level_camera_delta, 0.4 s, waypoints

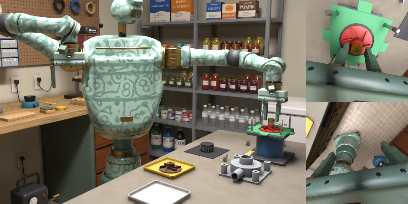R -313 161 1288, 0 100 0, -98 0 -22, 110. L 496 321 1400, -1 100 0, -80 -1 60, 38. Base. Camera 493, 0 18 98, 100 0 0

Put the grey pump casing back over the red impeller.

R500500500 L489454485500486500530 B500500500
